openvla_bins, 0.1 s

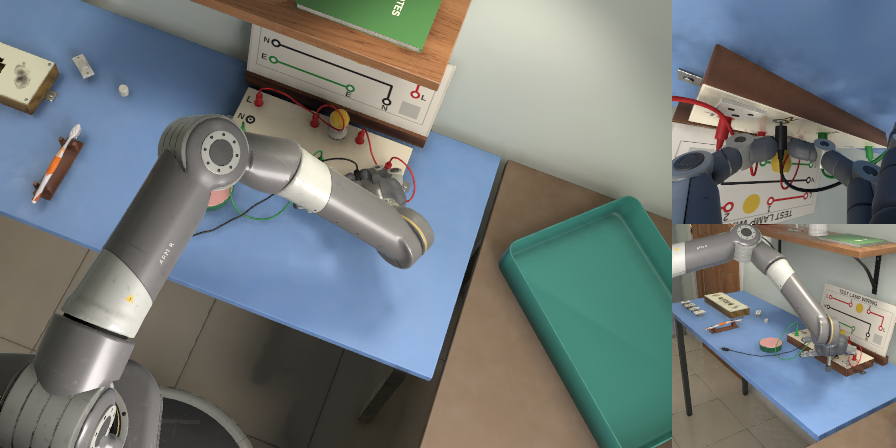R 39 -98 1542, -26 -44 86, -96 23 -18, 10, tips 0 -19 157, 30 123 159, 0 14 159, -30 124 157. Base. Camera 1410, 11 -41 -90

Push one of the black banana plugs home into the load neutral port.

129 127 125 128 128 128 22 128 128 128 128 128 128 128 126 128 128 128 128 128 128 128
